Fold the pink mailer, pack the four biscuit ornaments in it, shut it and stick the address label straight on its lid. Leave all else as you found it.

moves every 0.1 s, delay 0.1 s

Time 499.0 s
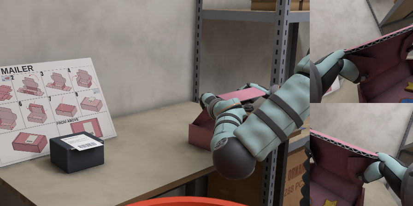C514 R573586599423564505449434556001t512531603i519545605m503545603e686563614 L544586572502564577550566443020t511478603i517446605m504446604e543580452

L500499495498503502500t502506501i500495500
Rt498516493m501491495 L499499496498503502500t502507501i500495500m500494500
L499499496498503503500i500497500m500497500
L498499494498503505500t502507500i500495500m500495500
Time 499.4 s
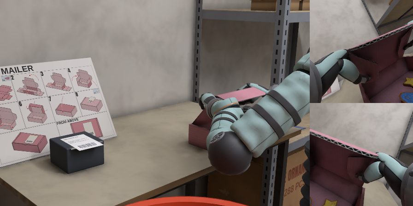C514 R573586599423564505449434556001t512531603i519545605m503545603e686563614 L544586570504567574545565439033t513485604i517440605m504440605e540576450

L496499492498503507500t501504500i500497500m500497500
L495499492497503507500t500505500i500494500m500494500
L495499491497502507500t499500500i500497500m500497500
L490495488499501505500i500496500m500497500
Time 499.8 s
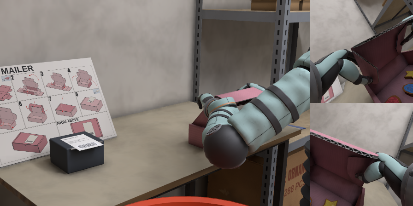C514 R573586599423564505449434556001t511531603i519545605m502545603e686563614 L542587567500570572536567435044t514491605i518435605m504434605e537571447

L485489485i500498500
L484479484499500500500
L488470486497499499500i500499500m500498500e482459490
Rt498516494i497488494 L499465492492497497500e477449501
